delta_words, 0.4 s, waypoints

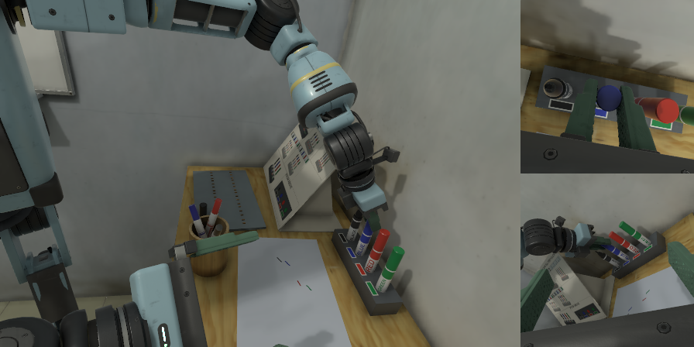R 27 259 196, 85 10 52, 34 65 -68, 110. L 289 366 483, 52 85 8, 14 0 -99, 20. Base. Camera 503, 5 49 87, 99 -11 0

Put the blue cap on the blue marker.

R right 2 up 1 tipaway 0 L up 6 away 2 tipleft 1 close 20 B500500500
